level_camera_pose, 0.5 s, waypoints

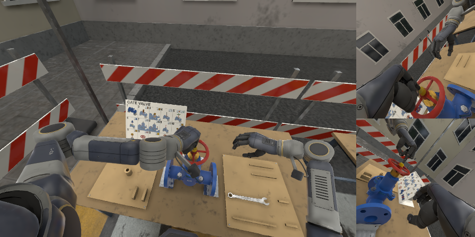R 271 517 322, -38 89 24, -76 -45 47, 40, tips 15 19 125, 21 74 125, 4 74 125, -12 75 122, -27 77 109. L 62 457 308, 22 94 26, -60 34 -72, 0, tips 21 -44 81, 18 -48 125, 6 -44 75, -10 -40 67, -22 -39 60. Base. Camera 1540, 0 70 71, 100 0 0
R568629331462589524424455547040t500500500i500500500m500500500r500500500l500500500 L516614327522594526440534428000t500500500i500500500m500500500r500500500l500500500 B500500500

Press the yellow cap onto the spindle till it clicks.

Rt500500501 L515617327522594526440534428000i499499500
